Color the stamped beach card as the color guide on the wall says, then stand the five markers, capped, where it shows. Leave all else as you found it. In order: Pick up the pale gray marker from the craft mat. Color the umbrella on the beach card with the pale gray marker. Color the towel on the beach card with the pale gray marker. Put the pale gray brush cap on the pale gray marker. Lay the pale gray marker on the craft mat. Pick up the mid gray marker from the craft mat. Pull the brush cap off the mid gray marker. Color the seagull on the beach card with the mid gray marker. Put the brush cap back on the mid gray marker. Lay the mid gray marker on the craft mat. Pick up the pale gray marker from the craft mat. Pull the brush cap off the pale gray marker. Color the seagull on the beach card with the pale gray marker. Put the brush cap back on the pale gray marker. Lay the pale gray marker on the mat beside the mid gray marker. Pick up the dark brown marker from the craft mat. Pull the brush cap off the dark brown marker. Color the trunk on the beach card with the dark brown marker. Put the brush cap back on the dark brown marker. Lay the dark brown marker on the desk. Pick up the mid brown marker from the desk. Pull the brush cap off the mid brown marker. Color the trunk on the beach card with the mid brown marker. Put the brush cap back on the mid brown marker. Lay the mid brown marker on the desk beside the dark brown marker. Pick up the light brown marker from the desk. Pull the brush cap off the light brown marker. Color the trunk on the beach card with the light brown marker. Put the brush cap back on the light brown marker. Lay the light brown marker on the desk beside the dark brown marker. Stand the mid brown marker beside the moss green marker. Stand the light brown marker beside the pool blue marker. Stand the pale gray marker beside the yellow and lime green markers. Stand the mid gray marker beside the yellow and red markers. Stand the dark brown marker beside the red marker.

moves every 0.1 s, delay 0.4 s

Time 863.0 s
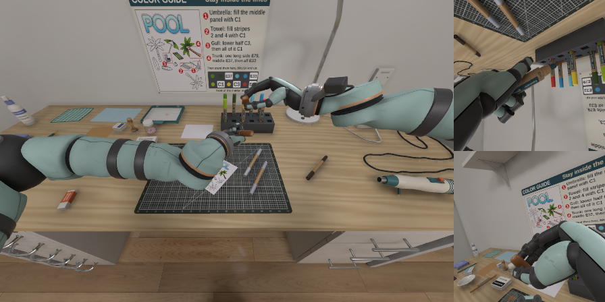C544 R510538331407534488479474594007t514527604i521547605m506547605e609523265 L507555341511461591431431479000t555419566i519462548m505464545e416543287 E500523

R489501498493499505500 L498490496523498520500
R497508498 L498491496523499520500
L497492494524500520500
R500500498 L496494493524500520500
L495495493523499520500e497489497
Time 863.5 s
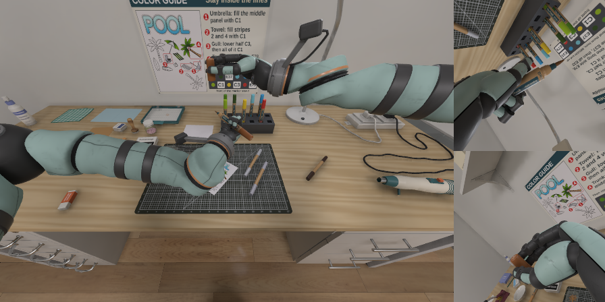C544 R493523331403501476476500597007t514527604i521547605m506547605e598522274 L508547340528433569456427448000t555419566i519462548m505464545e419539287 E500523

L494497492523499520500e496486496
R500499499 L494499491523500520500
L493501491523500520500
L492502490523500519500
L492504490521501518500
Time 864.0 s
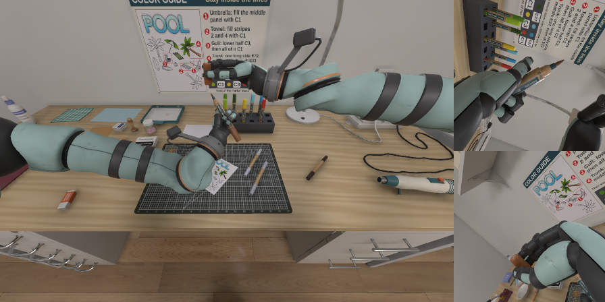C544 R491524330403498476476503597007t514527604i521547605m506547605e599525275 L508544336556425536483447417000t555419566i519462548m505464545e416533286 E500523

L493503491518501516500
L495502492514501513500e500490497
L497501494510500509500
L498500496506500505500
hold
